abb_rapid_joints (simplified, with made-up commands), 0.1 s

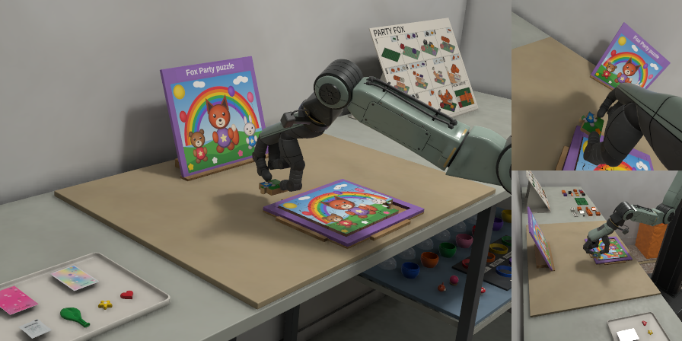R joints 4 19 91 -18 -77 30, 693 -92 61, 1 1 -100, 81 -59 0, 21, tips 22 28 129, 23 82 131, 8 54 77, -13 50 69. Torso joints 687. Base. Camera 324 1197 585, 29 -89 -35, -94 -33 6
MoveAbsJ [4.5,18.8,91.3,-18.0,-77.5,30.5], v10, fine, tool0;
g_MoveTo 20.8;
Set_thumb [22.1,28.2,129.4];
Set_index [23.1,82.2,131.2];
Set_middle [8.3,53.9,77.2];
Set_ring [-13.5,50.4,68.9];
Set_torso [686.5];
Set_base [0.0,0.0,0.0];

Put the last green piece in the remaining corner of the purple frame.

MoveAbsJ [9.1,11.7,101.4,-13.5,-78.7,23.3], v500, fine, tool0;
g_MoveTo 5.8;
Set_thumb [23.2,40.2,125.4];
Set_index [24.9,70.3,126.7];
Set_middle [8.3,54.4,75.7];
Set_ring [-13.5,51.3,67.4];
Set_base [-0.2,0.0,0.0];
